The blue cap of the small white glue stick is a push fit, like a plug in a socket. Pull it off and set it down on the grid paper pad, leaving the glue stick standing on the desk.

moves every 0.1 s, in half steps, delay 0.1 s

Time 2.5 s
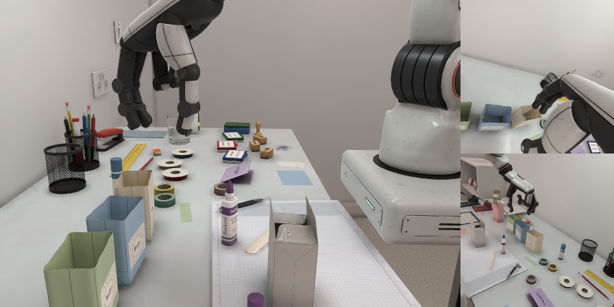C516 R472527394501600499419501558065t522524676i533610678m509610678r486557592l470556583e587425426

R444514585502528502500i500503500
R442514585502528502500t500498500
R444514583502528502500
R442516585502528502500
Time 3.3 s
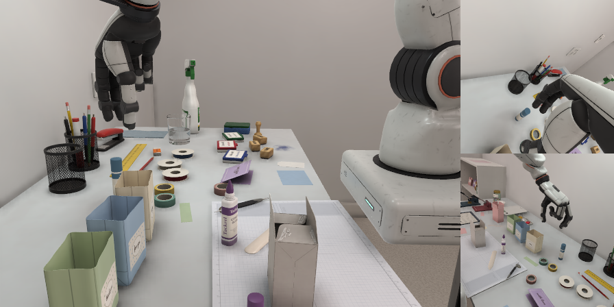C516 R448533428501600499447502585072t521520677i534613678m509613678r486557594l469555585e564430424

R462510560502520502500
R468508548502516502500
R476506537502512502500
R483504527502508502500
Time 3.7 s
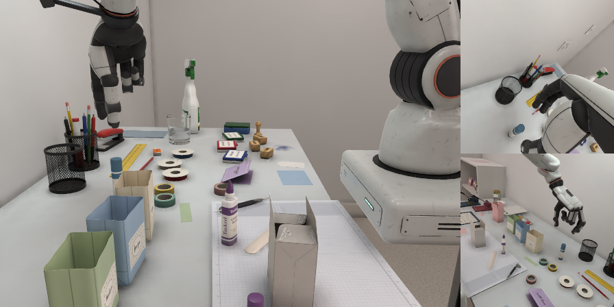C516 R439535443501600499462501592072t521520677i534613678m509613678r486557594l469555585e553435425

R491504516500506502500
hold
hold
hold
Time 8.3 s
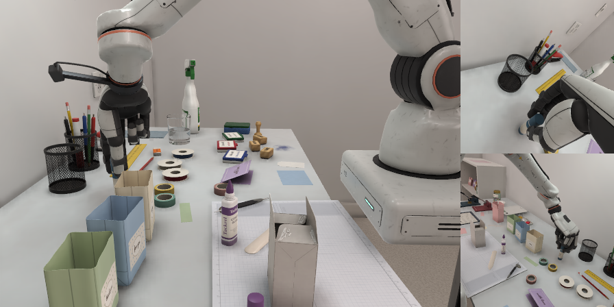C516 R440564445502600495465506594012t521548677i535582679m508582678r486558584l470558576e541442425

R493498519465500488500t504530489i496484494m500488494l500501497
R494502521463500486500t504533487i496482493m500486493r500502498l500501498
R493504519463498488500
R493508517463498488500r500502499
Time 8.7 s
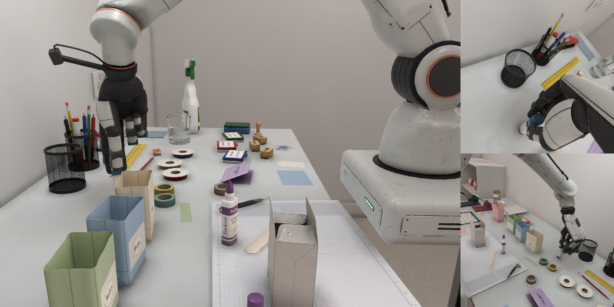C516 R439564448512595470467532589012t521549676i535583679m509582678r486560580l469559573e539444433

R493508519466500490500t504532488
R492514522479500494500
R492520526491500497500
R494524523t504526491i495484494m499489495r499501499l500500499
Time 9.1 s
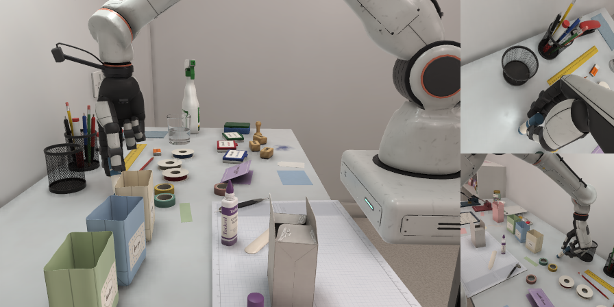C516 R437566451519586452469552580012t521549677i536582679m509582678r486561580l469560572e533450440

R494524523t503524492i496485495m499490496
R496526521t504527490i495483493m499488494
R495524519t504530489i496481493m499487494l501500500
R497526517t504531488i495480492m499485492
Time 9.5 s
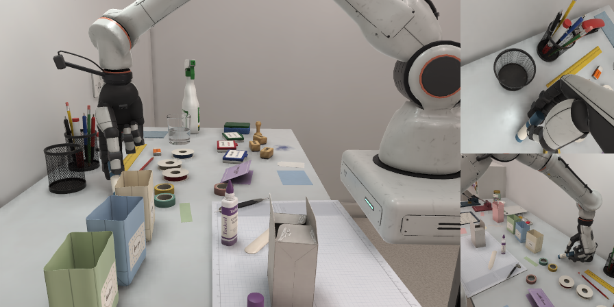C516 R435569456519585451470553579012t521549676i535583679m509582678r485561579l468560572e530453443

R498524514
R500524510t506531488
R501522508
hold
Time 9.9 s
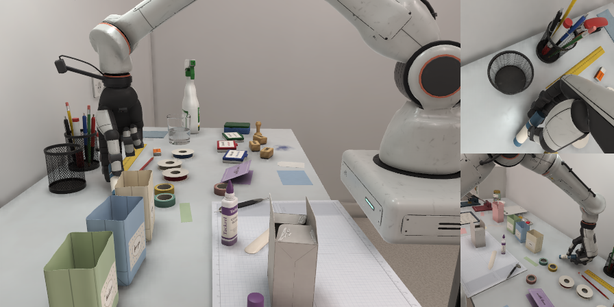C516 R434572459519584449470554579013t519548676i535583679m509583679r485561579l469560572e528456445

hold
hold
Rt510532489
Rt510530490i495481493m499485492
R504510497t509523493i496484494m499488494
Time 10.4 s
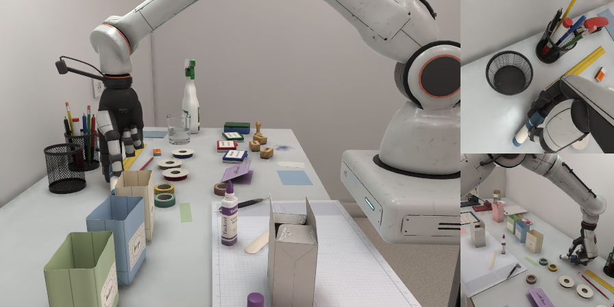C516 R434572459519584449470554578013t518549675i535583679m509583679r485561579l469560572e528456446

R505506495509502503500t509519495i496486495m499490495
R506496489515502505500t509517496i496488496m500492496
R509486484524500508500t509515497m500493496
R510484478530500509500t508514497i497489496
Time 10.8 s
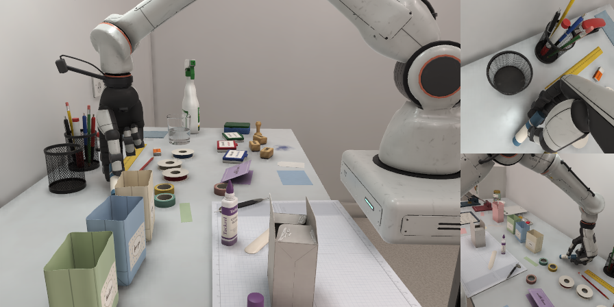C516 R434571459518585451470553580014t519548676i535583679m508583679r485561579l469560572e529454444

R512482476532502511500t506513497i498489496m500495497
R514484473535500512500t504512497m500496498
R515484469539500513500i498490497m500497499
R516486465539500513500t501511497
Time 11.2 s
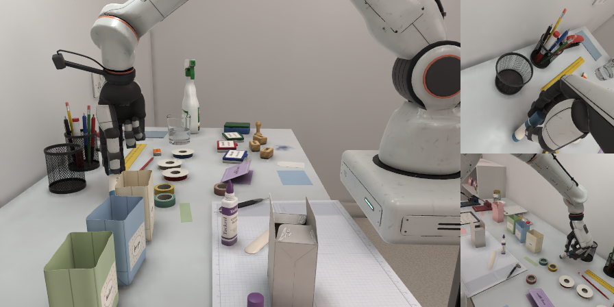C516 R436567455510595471467531589014t524547677i535584679m509581677r485561579l469560572e536447436

R516490465537500514500m500498499
R516492465537500514500
R514494465537500512500m500499499
R513498467537500512500
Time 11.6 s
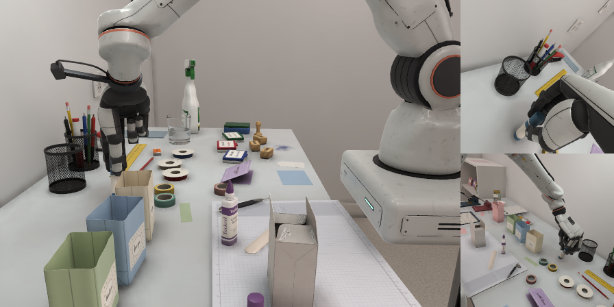C516 R438564450501600495465505594014t524547677i535583679m509580677r485561579l469560572e541443427

R510502474535500512500t501510497
R506502487526500510500t501510498
R503502495516498507500
R502504498509498505500
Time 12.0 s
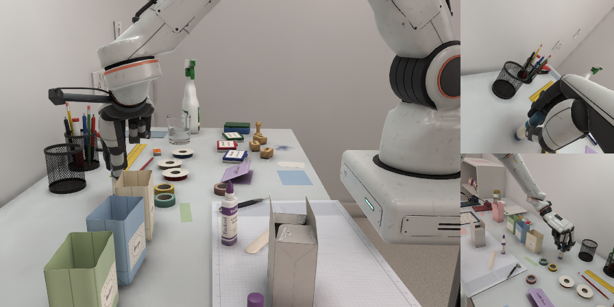C516 R440564445492597522466477591014t523547677i535583679m509581677r485561579l469560572e539444419

R504508497504500501500
hold
R502504502502500500500
hold
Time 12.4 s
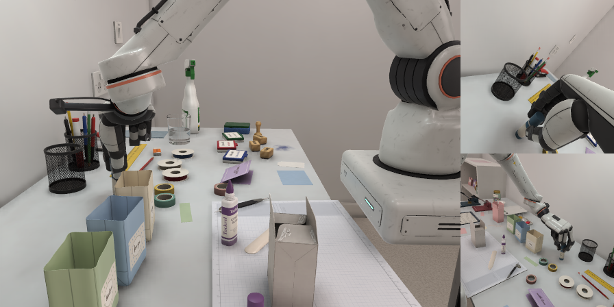C516 R439564445490596526466472590013t523547677i535583679m509581677r485561579l469560572e539445417

hold
R502502500t501508498i498494498m500499500
Rt500503499i499498499
R502500502t500499500i500501500m500501500l500500501
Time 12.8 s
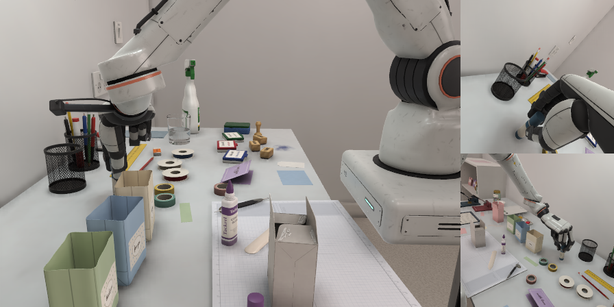C516 R440564445490596527466471590014t523547677i535583679m509581677r485561579l469560572e538445417

R503498504498500500500i500501500m500501500l500500501
R499494506489500496500t500498500i500502500m500502500l501500500
R497490509480500491500t500498500i500502500m500503500l501500500
R496486511472500491500t500495500i500506500m500506500r500499501l501499501
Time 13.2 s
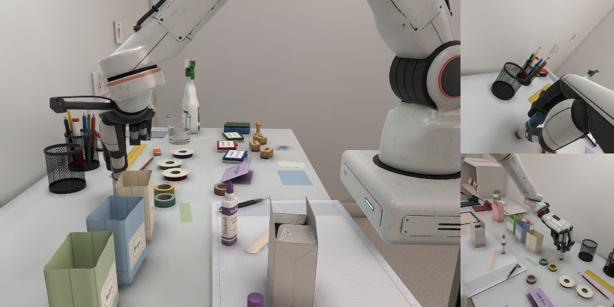C516 R440564445492597524466475591017t522545677i535585679m509582677r485561579l468560572e539445418

R496484513468500489500t500495499i500508499m500508500r501497504l501497504
R496486511474500490500t499497499i499506499r501495506l501497508
R497490507483500495500m500504501r500498509l501498505
R500496502i499500500r500499506
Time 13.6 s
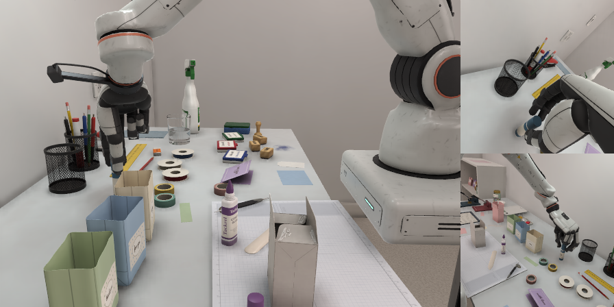C516 R439561446499600504465496594030t522540677i534592678m509590677r486558583l469557576e542442424

Rr500500504l501500502
Rr500500503
Rt500501500r500500503l501500502
Rt500502500i500498500m500497500r500500504l501499505
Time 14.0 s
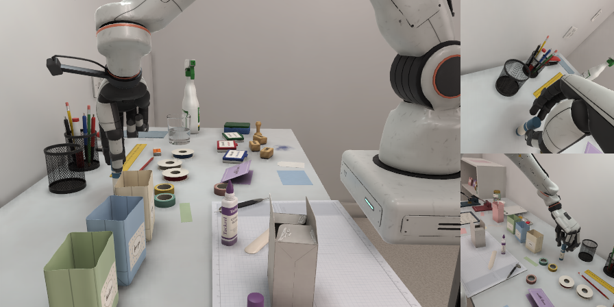C516 R439560446500600500465500594031t522540676i533592678m509592678r486557590l469556580e542442425

R504500501t500504500i500495500m500494500
R506500501t500504500
Rt500504500i500495500m500494499
Rt500503500i500495500m500494500
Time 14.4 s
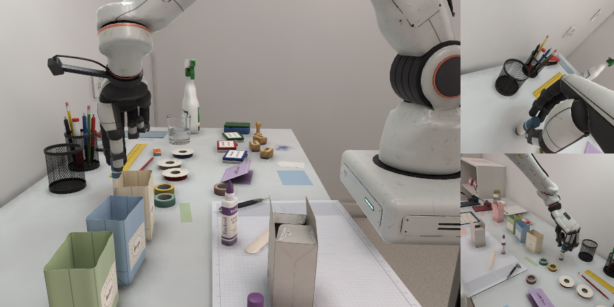C516 R439560446500600500465500594022t522544676i533588678m509586678r486557594l470555585e543441425

Rt499503500i500495500m500495500
Rt499499500i500499500m500495500
Rt500502499i500499499m500499499
Rt501506499i500498499m500498499r500500498l500501498
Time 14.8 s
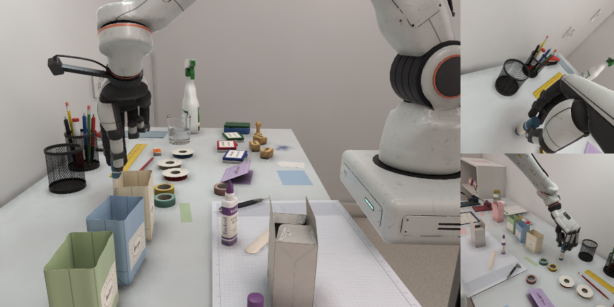C516 R439560446500600500465500594017t521544677i534585678m509581678r486557594l470555585e543441425

Rt501509498i499496499r500500496l501500496
Rt501506499i499497500r500500496l501501496
R502494500t500506499i499496499m500497499r500500496l501501496
R502488500r500500496l501501496
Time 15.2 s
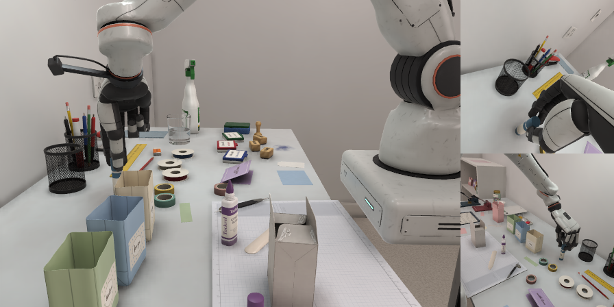C516 R439560446500600500465500594016t522546676i533585678m509582678r486557590l470556581e543441425

R502480500r500500496
R500472502r500501496l500501497
R500468502r500501496l500501497
R502470502
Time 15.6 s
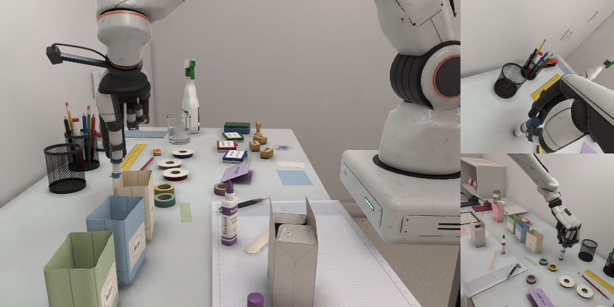C516 R439555446500600500465500594015t522546677i534584678m509581678r486557585l470557577e545440425

R502480500r499501497l500501497
hold
hold
Rt501506498r500502498l500501499
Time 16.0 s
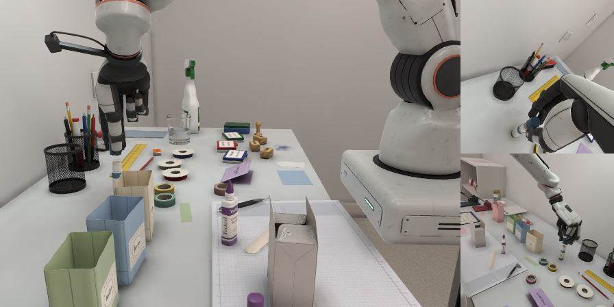C516 R439551446500600500465500594015t522546677i534584678m509581678r486558582l469559574e546439425

R504500501
R514492498
R525484492
R542482484500502500500r499501499
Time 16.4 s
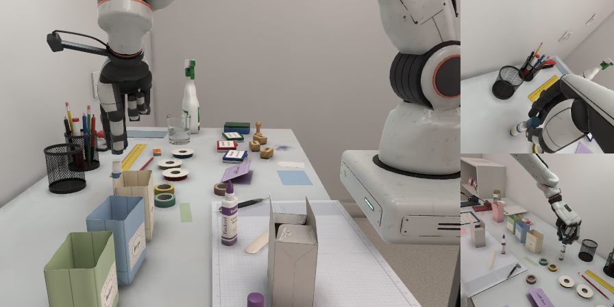C516 R441550445500600500465500594015t522546676i534584678m509581678r486560580l469559573e547438425

R557488480500504500500
R571494475500506500500t500507498
R582498471500506498500t500508498i499496499m500497498
R590502468500506498500t500509498i499495499
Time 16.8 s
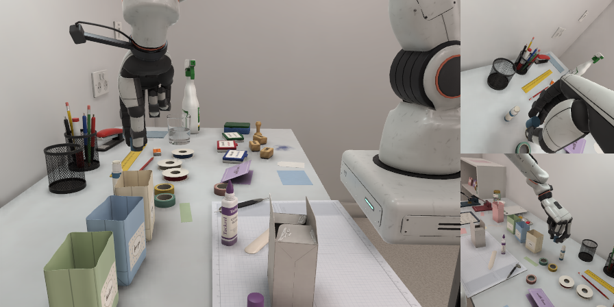C516 R454548440499600501468499595015t522546676i534584678m509581678r485560580l469560573e557433425

R593504465500506498500i499495498r500501499
R594506467498506498500
R594506467497506496500
R596506467499506496500
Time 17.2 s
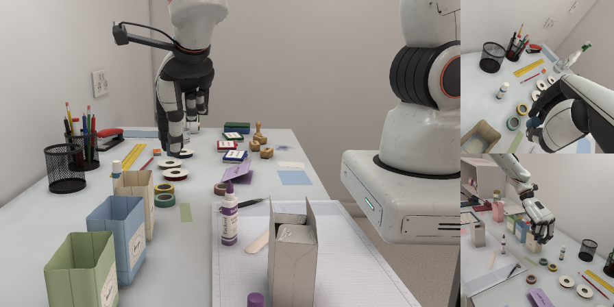C516 R474548433499600500473500596015t522546676i533584678m509581677r486561580l469560573e571428424

R593506465499506496500
R593506465499506496500
R592510468499506496500
R588526468498506498500
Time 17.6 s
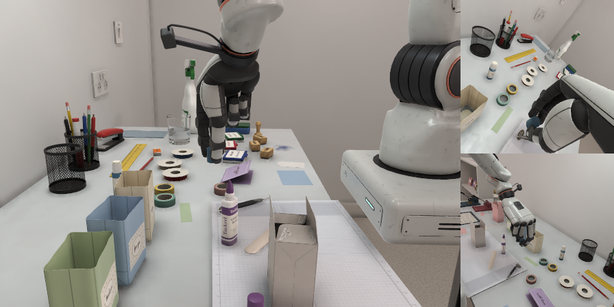C516 R492549426499600501476499597015t522547676i533584678m509581677r486561579l469560573e583426426

R582544469498506498500
R559564479499506496500
R538578487
R519580493497502496500
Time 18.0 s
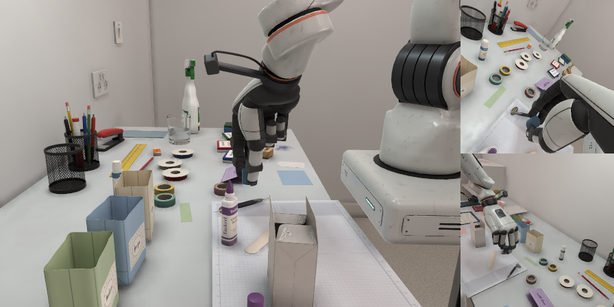C516 R510560419499600501481499598015t522547676i533584678m509581677r486561579l469560573e587425426

R508570499
R502556502
R500542502
R500528502
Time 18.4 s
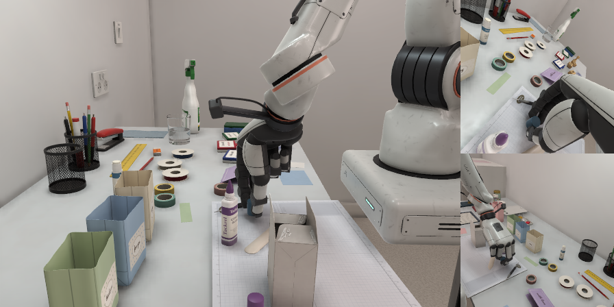C516 R511574418500600500482500598015t522547676i533584678m509581677r486561579l469560573e576427419

R502518502
hold
hold
Rt501506498i500496499m500498499
